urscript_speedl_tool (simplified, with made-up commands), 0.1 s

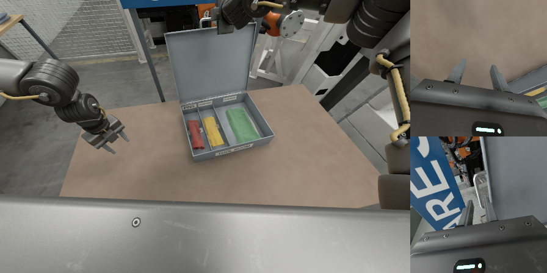R 42 215 684, -25 37 89, 10 93 -36, 24. L -342 490 267, 0 100 0, 57 0 82, 55. Base. Head 2 58. Camera 1492, 0 85 53, 100 0 0

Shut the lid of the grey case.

right: speedl(in_tool([0.001, 0.003, 0.025, 0.00, 0.00, 0.00]), a=5)
right: rq_move(199)
left: speedl(in_tool([0.000, 0.000, 0.000, 0.00, 0.00, 0.00]), a=5)
left: rq_move(127)
set_base([0.000, 0.000, 0.00])
set_head([0.00, 0.00])
